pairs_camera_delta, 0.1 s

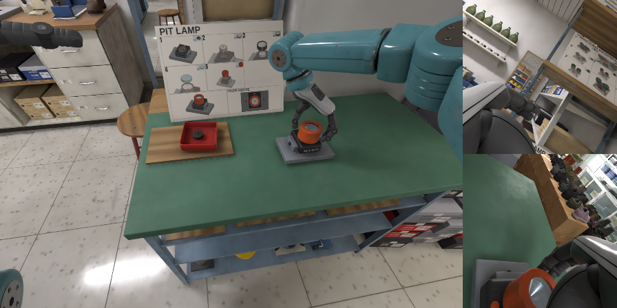R 224 -69 570, 0 68 73, 84 39 -36, 70, tips 15 4 124, 21 90 125, 4 89 125. L -203 -162 220, 75 -44 49, 61 75 -26, 96, tips 15 12 123, 21 -106 124, 4 -106 125. Base. Camera 454, 0 -68 -73

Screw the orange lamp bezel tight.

R: position x=+0 y=+0 z=+0 rotation rx=+0.0 ry=-12.2 rz=-13.2 grip=+1 thumb thumb_x=+0 thumb_y=-1 thumb_z=+0 index index_x=+0 index_y=-1 index_z=+0 middle middle_x=+0 middle_y=+0 middle_z=+0 | L: position x=+0 y=+0 z=+0 | base forward=+0 left=+0 turn_left=+0.0
